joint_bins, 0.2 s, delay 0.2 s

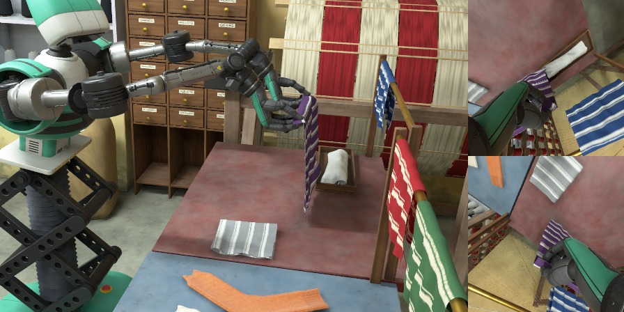R joints 111 22 -92 66 64 -63 -129, 774 -117 1101, 100 -1 -9, -9 1 -100, 0, tips 15 43 122, 21 55 125, 4 53 124, -13 51 122, -27 53 110. L joints 113 22 -95 63 67 -61 -132, 781 126 1099, 99 0 -10, 10 -1 99, 0, tips 15 -43 122, 22 -55 125, 4 -54 124, -13 -51 122, -27 -53 109. Torso joints 210. Base. Camera 817 -1368 1513, -15 91 -39, 98 18 3

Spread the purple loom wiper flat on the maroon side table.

127 141 122 158 119 125 148 0 128 128 128 128 128 128 128 128 128 128 128 128 128 128 128 126 142 125 157 120 124 145 1 128 128 128 128 128 128 128 128 128 128 128 128 128 128 128 128 128 128 128
